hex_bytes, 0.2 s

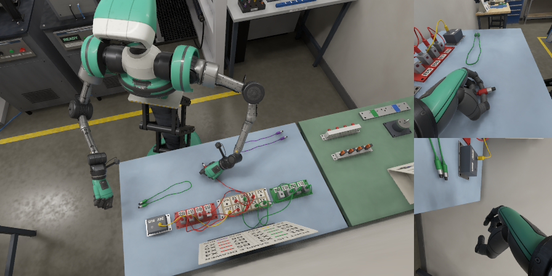R -521 1030 209, -49 68 -54, 74 0 -68, 15, tips 17 26 107, 17 68 108, 6 43 74, -10 40 66, -21 39 59. L -43 1176 436, -34 87 37, 73 0 68, 1, tips 18 -34 106, 20 -57 108, 7 -44 65, -9 -40 58, -21 -40 53. Base. Camera 2021, -3 88 47, 100 3 0

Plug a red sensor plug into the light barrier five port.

800800800800800800D8D800800800800800800800800800800800800800800800800800800800800800FFF8008008008008008008008008008008008007FC7F47EC800800800
